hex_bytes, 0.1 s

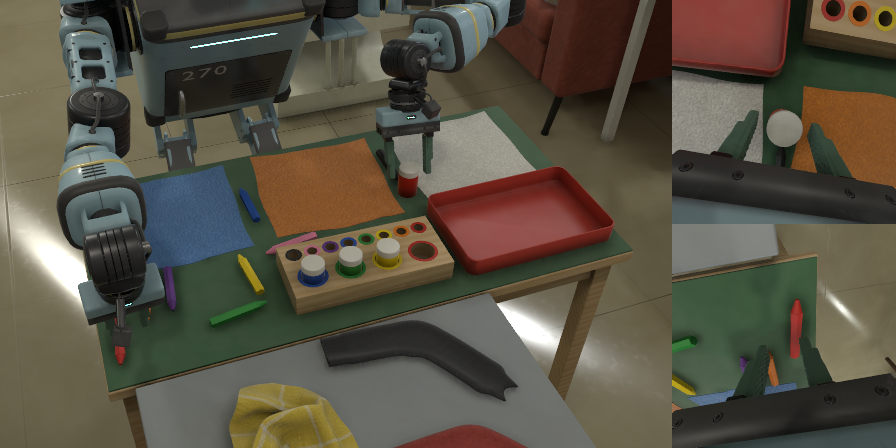R -307 916 796, -12 96 27, -91 0 -41, 37. L 152 914 1186, 8 94 -34, -97 0 -23, 60. Base. Camera 1731, 1 67 75, 100 -1 0

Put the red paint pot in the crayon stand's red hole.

800800800800800800AA58008008008008008007CD800800800
